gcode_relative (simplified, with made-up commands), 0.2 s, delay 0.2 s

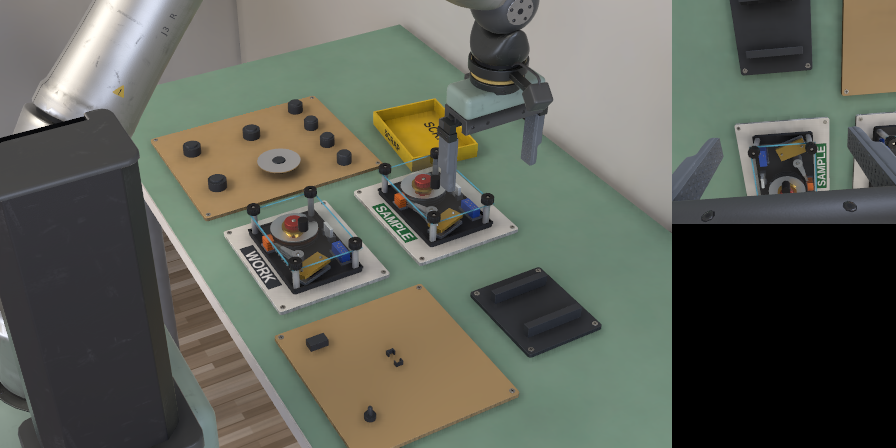R 72 -548 958, 0 0 -100, 0 100 0, 110. Base. Camera -770 95 1657, 71 -36 -60, -46 -89 -2

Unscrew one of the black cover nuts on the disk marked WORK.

G91 G1 X4.9 Y12.7 Z-0.3 A0.3 B0.3 C-23.7 S53.1
M100 (base) 0.4 0.0 0.0
